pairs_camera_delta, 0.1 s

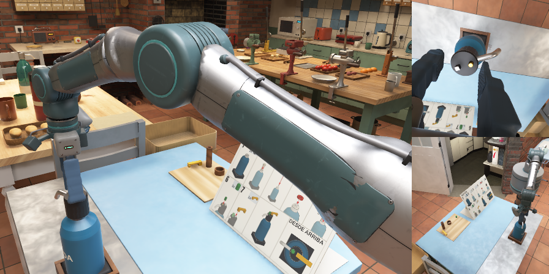R -320 115 792, -3 92 40, -47 -36 80, 64. Base. Camera 1496, 3 -92 -40

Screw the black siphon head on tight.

position x=-10 y=+5 z=-10 rotation rx=+1.1 ry=-26.1 rz=-11.5 | base forward=+0 left=+0 turn_left=+0.0
